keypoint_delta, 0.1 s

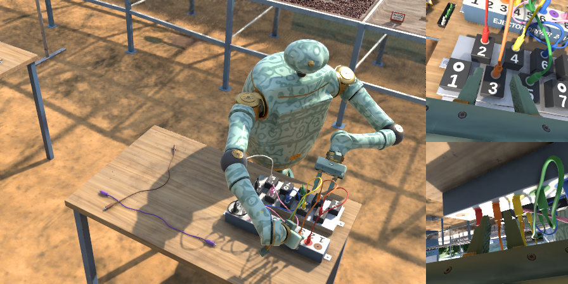R 334 1256 1138, 54 64 55, -71 0 70, 22. L 462 1260 1367, -38 65 -66, -87 0 50, 44. Base. Camera 1341, 2 61 80, 100 -4 0

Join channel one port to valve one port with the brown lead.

R492465490498503498498504497 L508479513500501500501503502 B500500500
